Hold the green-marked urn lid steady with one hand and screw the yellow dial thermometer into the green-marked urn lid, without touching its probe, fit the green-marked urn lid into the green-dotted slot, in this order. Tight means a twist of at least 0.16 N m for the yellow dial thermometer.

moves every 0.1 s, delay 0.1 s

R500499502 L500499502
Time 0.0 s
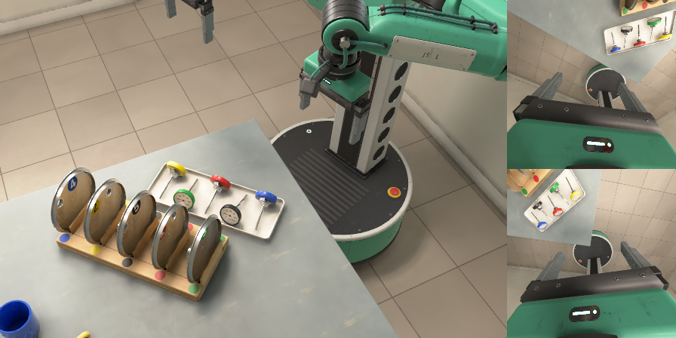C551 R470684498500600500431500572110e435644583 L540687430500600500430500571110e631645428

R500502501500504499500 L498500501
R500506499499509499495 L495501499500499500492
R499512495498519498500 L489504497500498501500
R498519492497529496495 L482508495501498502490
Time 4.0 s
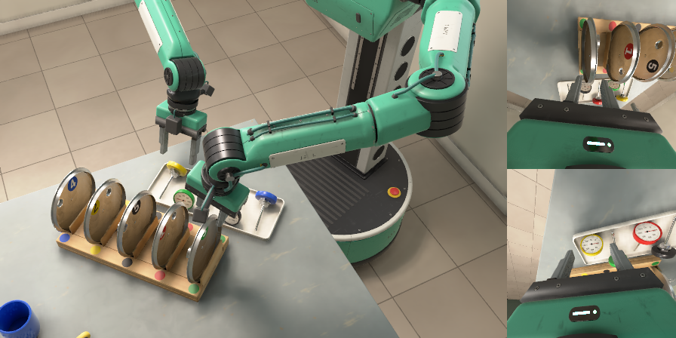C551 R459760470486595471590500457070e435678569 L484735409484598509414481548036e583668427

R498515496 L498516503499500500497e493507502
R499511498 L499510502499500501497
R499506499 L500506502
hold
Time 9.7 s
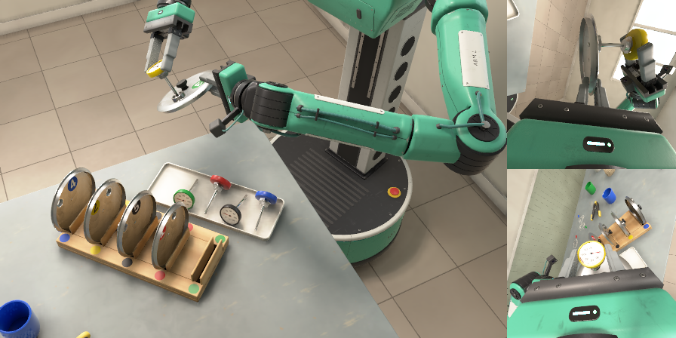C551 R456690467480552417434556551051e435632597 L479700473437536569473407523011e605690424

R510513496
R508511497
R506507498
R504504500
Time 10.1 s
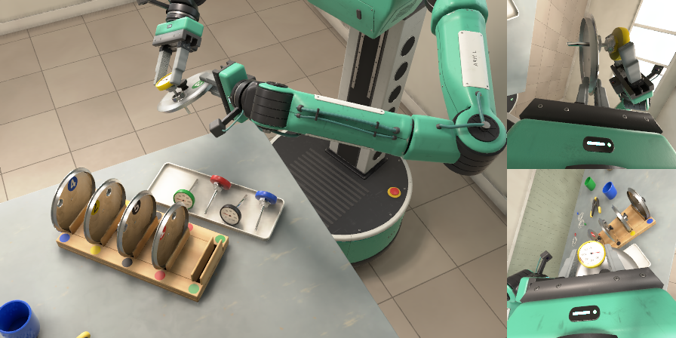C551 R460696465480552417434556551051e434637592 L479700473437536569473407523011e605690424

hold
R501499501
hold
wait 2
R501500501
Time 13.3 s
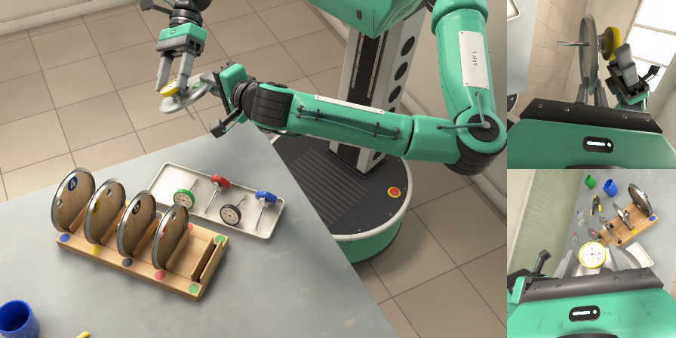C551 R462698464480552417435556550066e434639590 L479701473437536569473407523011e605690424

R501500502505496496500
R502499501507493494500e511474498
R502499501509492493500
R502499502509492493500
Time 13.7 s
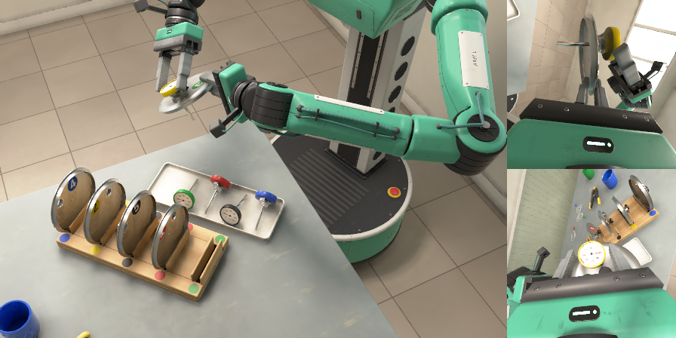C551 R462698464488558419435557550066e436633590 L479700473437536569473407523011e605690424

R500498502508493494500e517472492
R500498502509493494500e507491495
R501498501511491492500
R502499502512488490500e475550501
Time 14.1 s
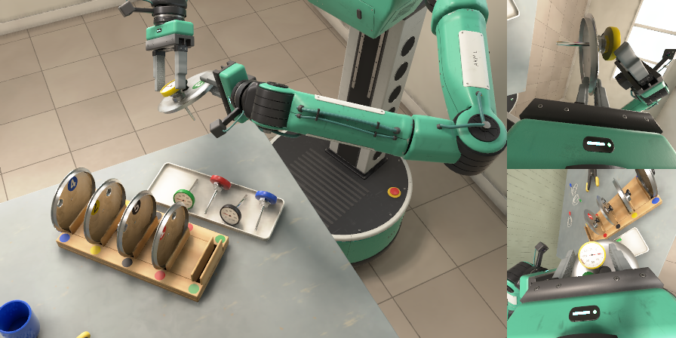C551 R461698464503569427434556551066e442622588 L479700473437536569473407523011e605690424

R501500504513486489500
R500500504515483488500
R503499503518479487500
R504498502516480488500
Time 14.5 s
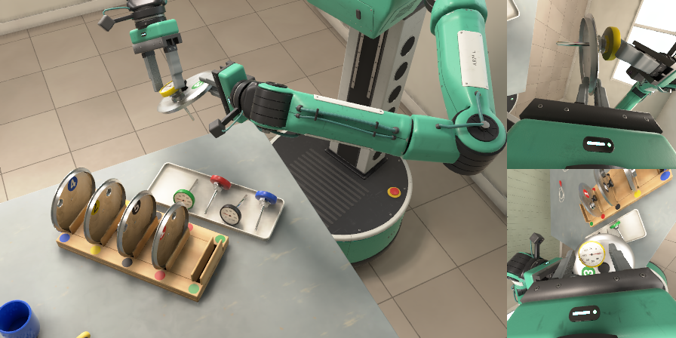C551 R461698465528580446433556549066e434641586 L479701473437536569473407523011e605690424

R504498502511485491500
R502498502506492495500
R501498502503497498500
hold
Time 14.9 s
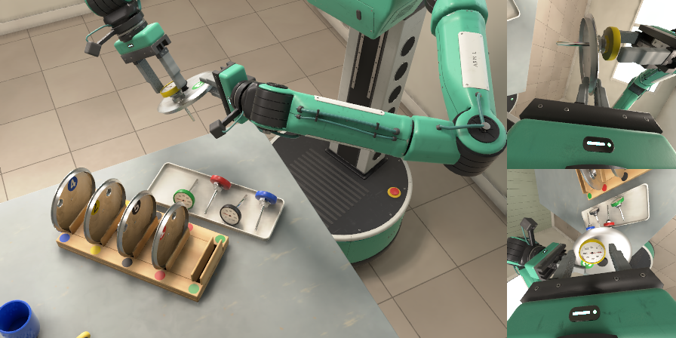C551 R462698465549582470431558544066e435649576 L479701473437536569473407523011e605690424

hold
R500500501
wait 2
R500500502
hold
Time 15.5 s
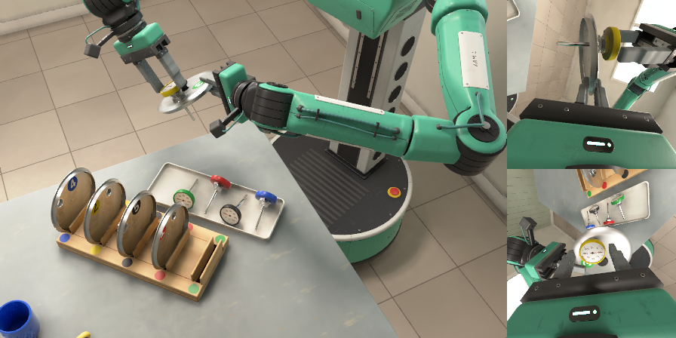C551 R462698465550582471431557544066e436649575 L479700473437536569473407523011e605690424

hold
hold
R501500502
R502500503500501500483
hold
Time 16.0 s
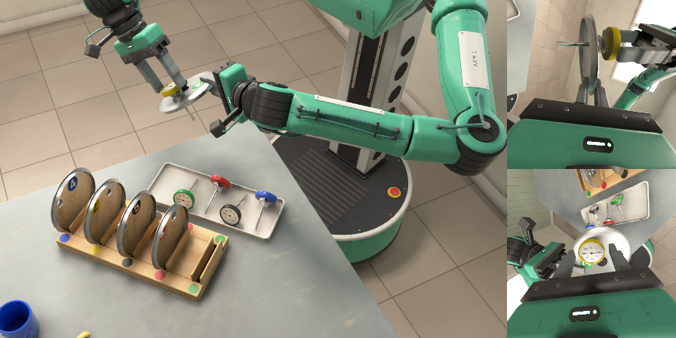C551 R462698465549582471431557544065e436649575 L479700473437536569473407523011e605690424

hold
hold
R501499501501502499500
R501499501511518494500
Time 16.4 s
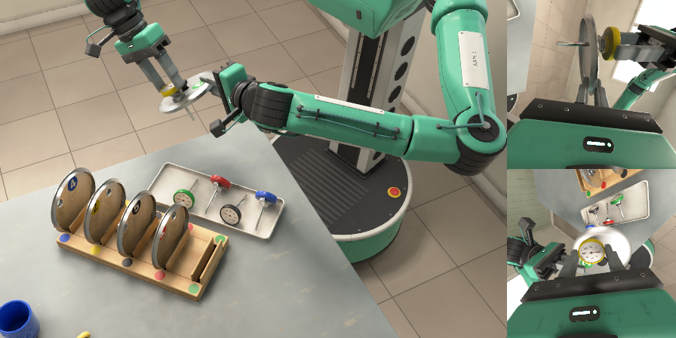C551 R462698465549582470432557545052e435649576 L479700473437536569473407523011e605690424

R501499502522535488500
R501499502526543485500e506484496
R501499501527544484500
R501499501527544484500
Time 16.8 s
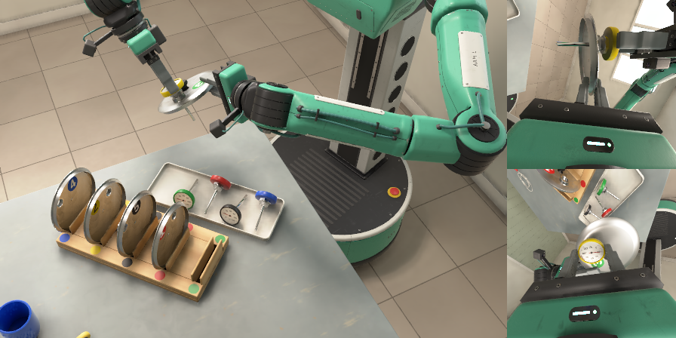C551 R462698466549582471477544587052e437644576 L479700473438536570473407523011e605690424

R501500501527544485500e509483493
R501499501527544485500
R502498502527544485500
R501499501527544485500e511484492
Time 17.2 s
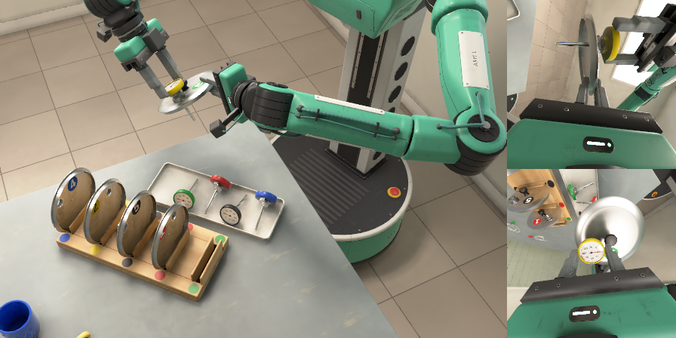C551 R462698466549582471547503588052e440636574 L479700473437536569473407523011e605690424

R501499501527544484500
R501499501527544485500e507492493
R501499501527544485500e503499496
R501499501526544485500e501501497
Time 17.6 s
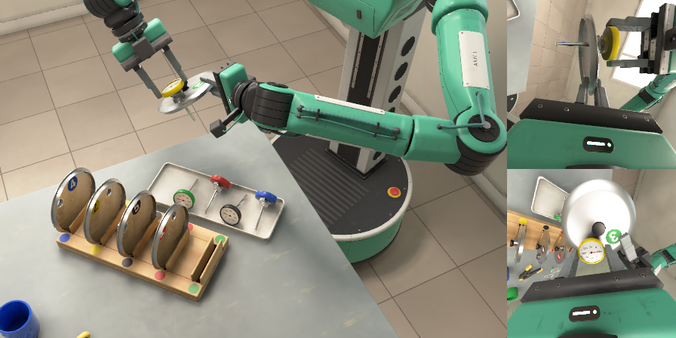C551 R463698466550582472585460533052e444630572 L479700473437536569473407523011e605690424

R500499502527544485500e501502497
R500499502527544485500e500503497
R501499501527544485500e500503497
R501499501527544485500e501501497
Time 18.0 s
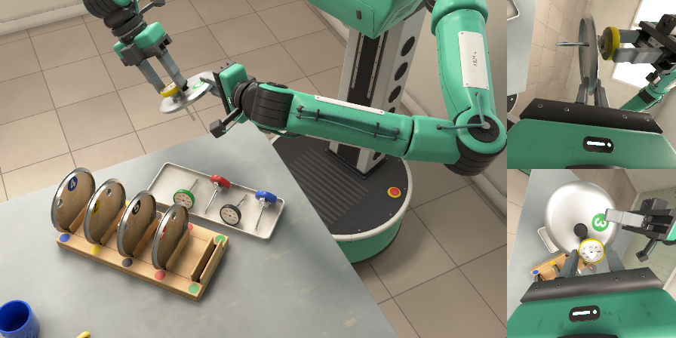C551 R463698466550582471569442456051e444629572 L479700473437535570473407523011e605690424

R501499501527544485500e501501496
R501499501527544485500e500503497
R501499502527544485500e498505499
R501499502527544484500e499504498
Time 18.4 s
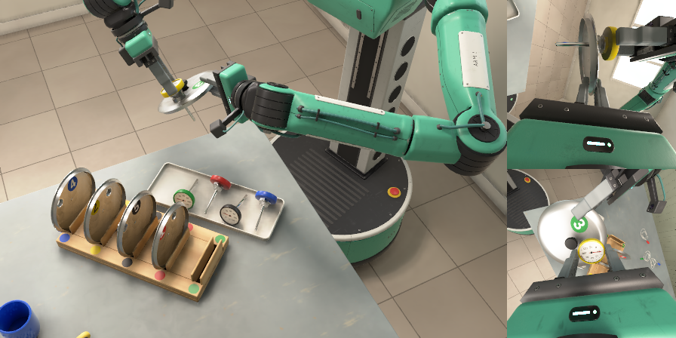C551 R463698465550582471508462408051e445629572 L479700473437535569473407523011e605690424

R500499501527544484500e501501496
R500499501527543485500e502501495
R501499501527543485500e501502496
R501499501527544484500e500503497
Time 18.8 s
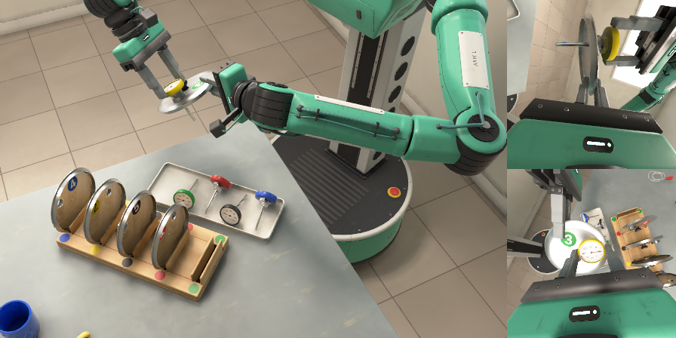C551 R463698465550582471442506419051e445629572 L479701473437536569473407523011e605690424

R501499501526543484500e502499496
R500499502523537487500
R501499501519530490500
R501499501513521493500
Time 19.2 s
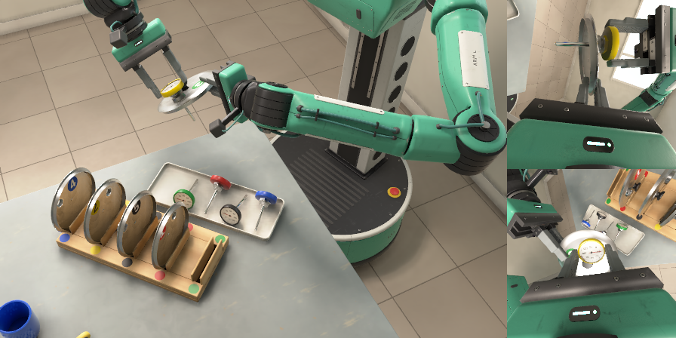C551 R463698466550582471414543473051e446627572 L479700473437536569473407523011e605690424

R501499501507512496509
R500499502503506498500
hold
hold
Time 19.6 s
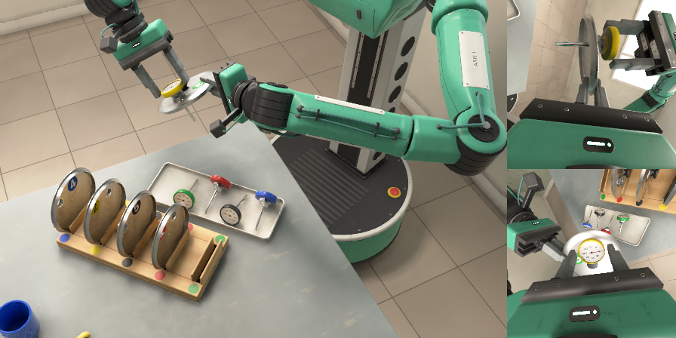C551 R463698465550582470414550493060e448624571 L479701473437536569473407523011e605690424

R501499501498496502500
R501499501489482507500
R501499501479466512500
R500500502475459514500
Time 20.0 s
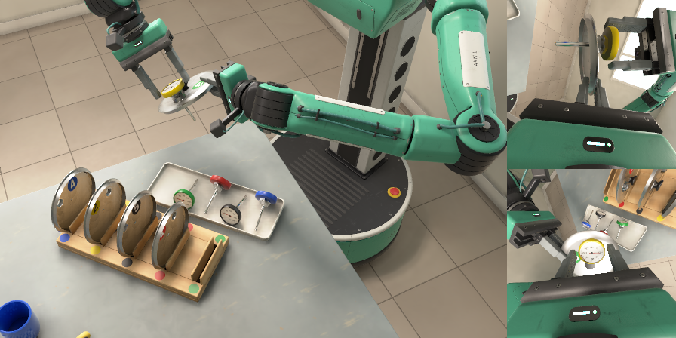C551 R463698465549582470414541471060e447625571 L479700473437536569473407523011e605690424

R499499502474458515500
R500499502474459515500
R501499502474459515500
R501499501474458515500
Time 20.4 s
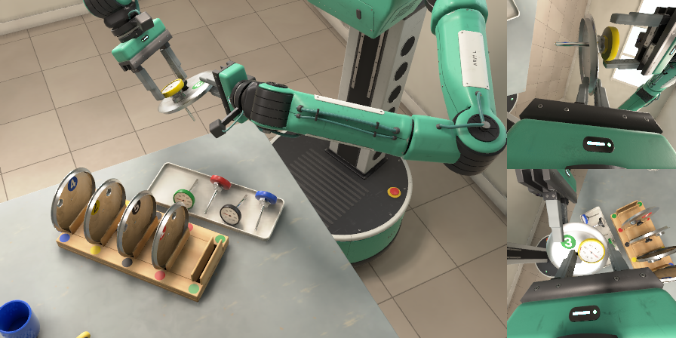C551 R463698465550582471447501415060e442633574 L479700473437536569473407523011e605690424

R501499501474458514500
R500499501474458514500
R500499502474459515500
R501499502474459515500e496516498
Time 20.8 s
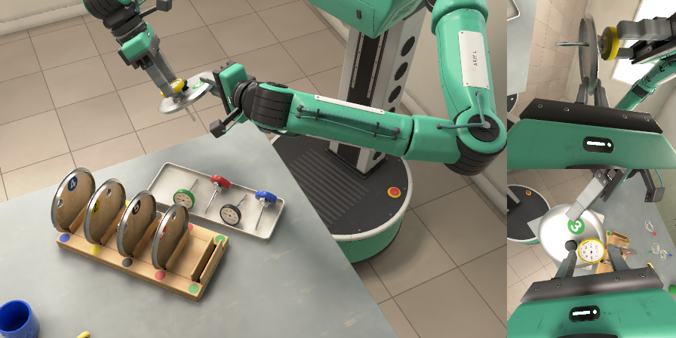C551 R463698465550581471512460409060e438642575 L479700473437536569473407523011e605690424

R501499502474458515500
R501498501474458515500
R501499501474459515500
R500499501474459515500
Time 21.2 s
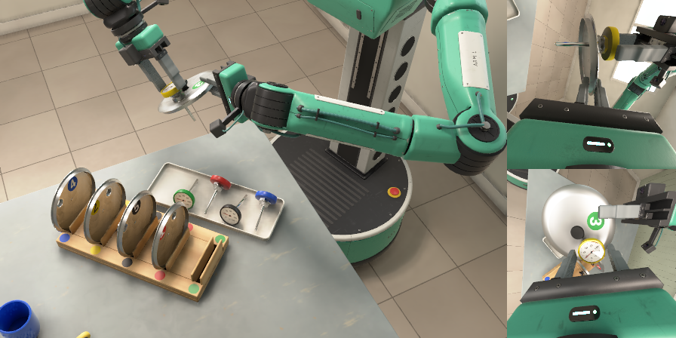C551 R463698465550582471570443457060e436649575 L479700473437536569473407523011e605690424

R500499502475458515500e498516497
R501500501475458515500
R501500501474458514500
R501499501474458514500e499514498
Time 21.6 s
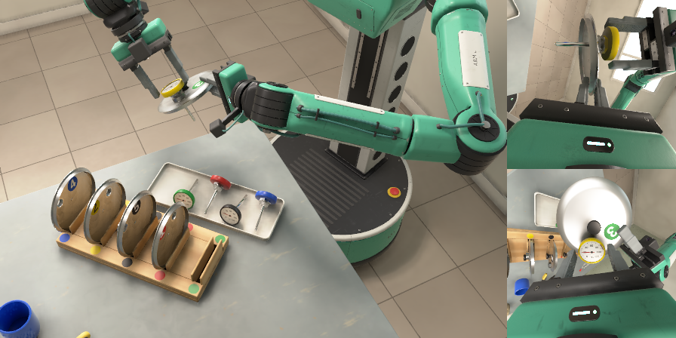C551 R463699465549582472586459530060e434656575 L479700473437536569473407523011e605690424

R500499501474458515500
R501499501474458515500
R501500502475458515500
R501499501475458515500
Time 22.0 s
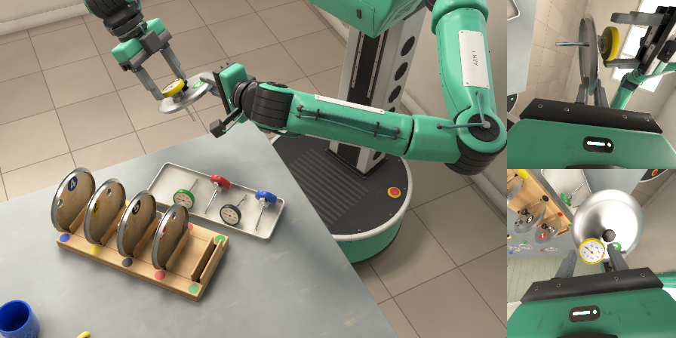C551 R463698466549582471551499586060e433662575 L479700473437536569473407523011e605689424

R501499501474458515500e501510495
R501499501474458515500
R500498501474458515500
R501499501475458514500
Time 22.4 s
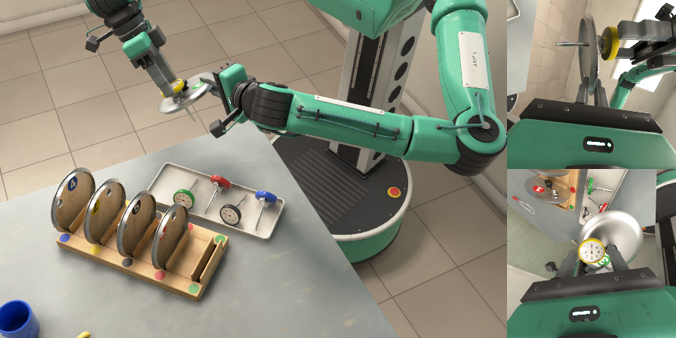C551 R463698465549582471486540591060e433666575 L479700473437536569473407523011e605690424

R501499502476461513500
R500499501485476509500
hold
hold
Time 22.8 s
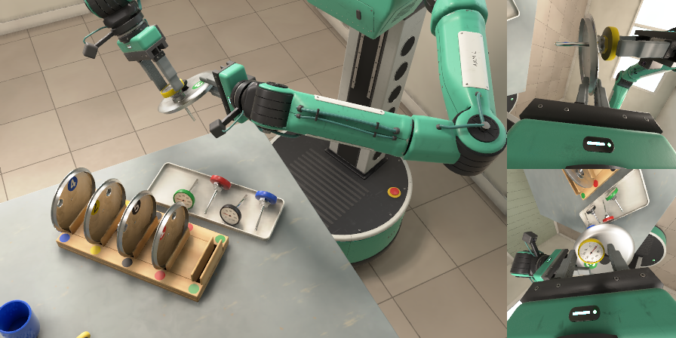C551 R462698465549582471443556561060e433671574 L479700473437536569473407523011e605690424

R501499502500500500500
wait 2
R501498502
R502498502500500500489
hold
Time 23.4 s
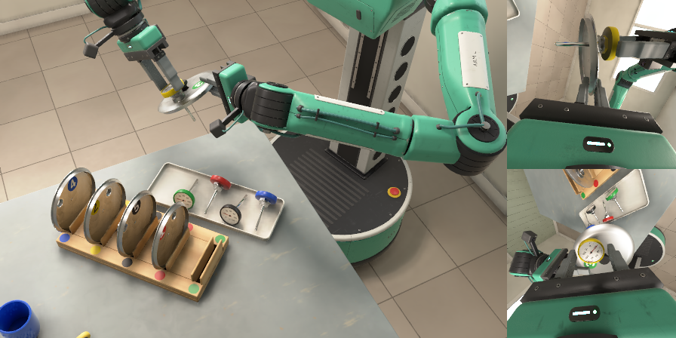C551 R463698466549582471443555561060e433671574 L479700473437536569473407523011e605690424

hold
hold
R501499502502503499500
R501499502511519493500e500494500 Le498503501
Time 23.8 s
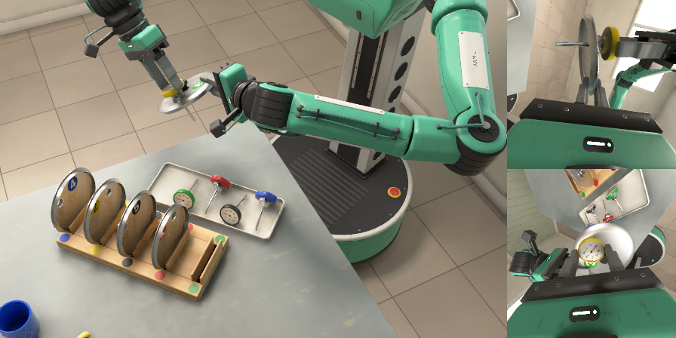C551 R463698466549582471443555561051e433671574 L479700473437536569473407523011e605690424

R501499501521536487500
R501499501525543485500
R501499501526544485500
R501499501527544484500
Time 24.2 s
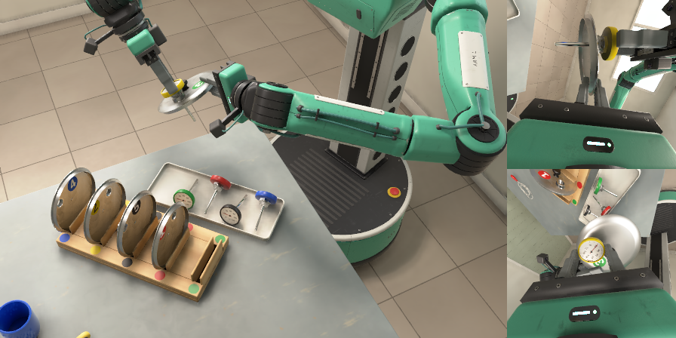C551 R463698466549582470486541590052e433667575 L479700473438536569473407523011e605690424

R501499501527545484500e502487498
R501499502526544485500
R501498502526544485500
R501498502526545484500
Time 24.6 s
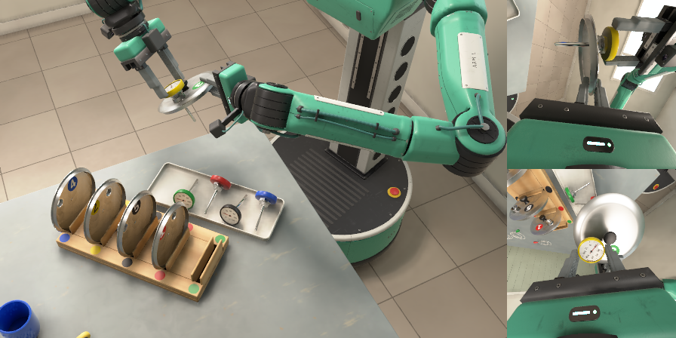C551 R463698466549582471554498584052e433662576 L479701473438536570473407524011e605691424

R501499501526545484500e502486498
R501500501527544485500
R501499501527544485500
R502500502526544485500
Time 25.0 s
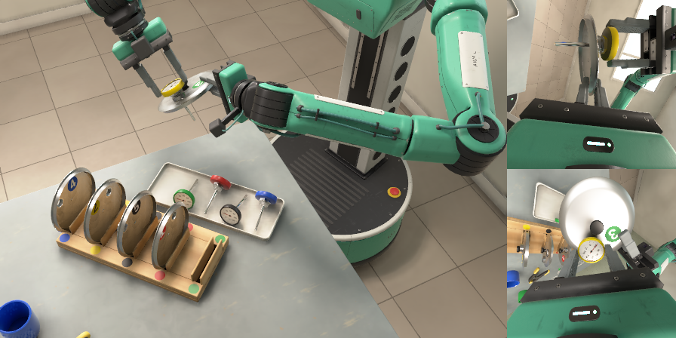C551 R463698466549582471587457523052e434655576 L479700473438536570473407524011e605690424

R502499502526544485500
R502499502527544484500e505485496
R502499501527544484500
R502499501527544485500
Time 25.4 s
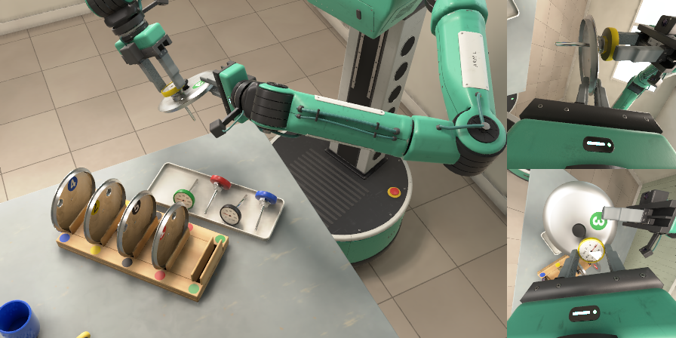C551 R463698466549582471564444448052e435649576 L479700473438535570473407523011e605690424

R502499501527544485500
R502499501527544485500e509481494
R503498502527544484500
R503498501526544484500
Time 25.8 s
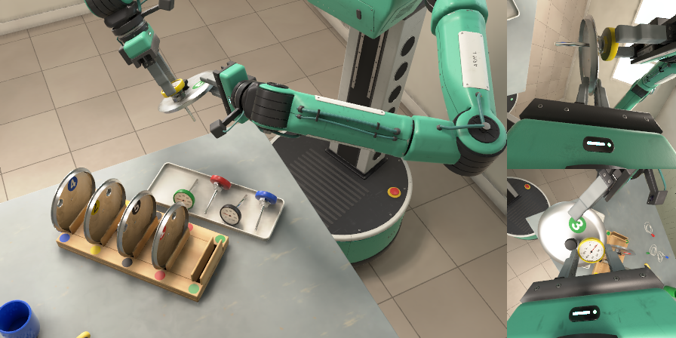C551 R463699466549582471499467406052e438641575 L479700473437535569473407523011e606690424

R502499501527543484500
R502499501527543484500
R502499501527544485500
R502498501527544485500
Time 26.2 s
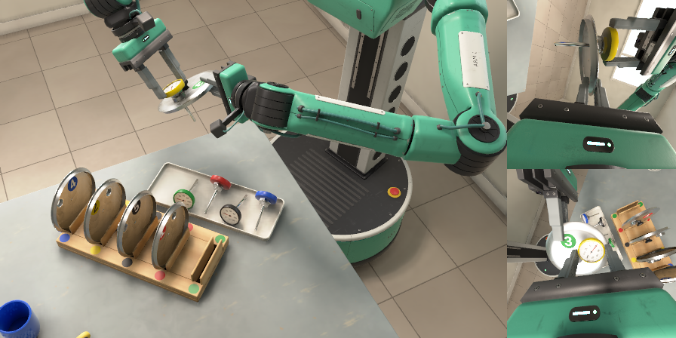C551 R463699466549582471436512424052e442633574 L479700473437536569473407523011e606690424

R502498501526543485500
R502499501522537487500
R502499501518530489500
R501499501512520493500
